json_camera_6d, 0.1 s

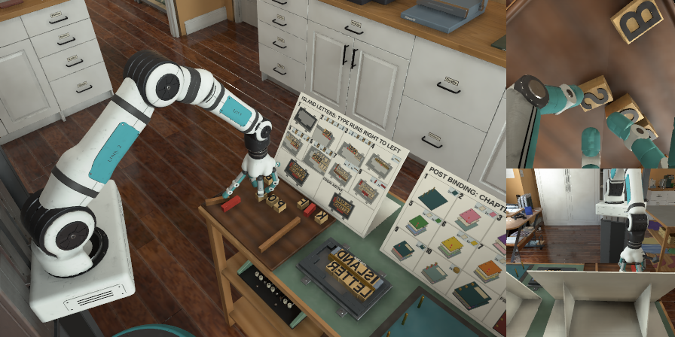R 22 63 1398, 5 73 68, 63 50 -59, 32, tips 0 -24 146, 111 -36 131, 14 19 147, -14 19 146, -113 -37 129. Base. Camera 1057, -5 -73 -68
{"arm": {"position": [0.022, 0.063, 1.398], "rotation": [0.772, -0.460, 0.439, 0.634, 0.503, -0.588], "gripper": 0.032, "thumb": [0.000, -0.024, 0.146], "index": [0.111, -0.036, 0.131], "middle": [0.014, 0.019, 0.147], "ring": [-0.014, 0.019, 0.146], "little": [-0.113, -0.037, 0.129]}, "base": [0.000, 0.000, 0.000]}

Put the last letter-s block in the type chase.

{"arm": {"position": [0.024, 0.073, 1.407], "rotation": [0.863, -0.377, 0.335, 0.502, 0.573, -0.648], "gripper": 0.032, "thumb": [0.000, -0.024, 0.147], "index": [0.114, -0.037, 0.128], "middle": [0.014, 0.019, 0.147], "ring": [-0.014, 0.020, 0.147], "little": [-0.113, -0.037, 0.129]}, "base": [0.000, 0.000, 0.000]}
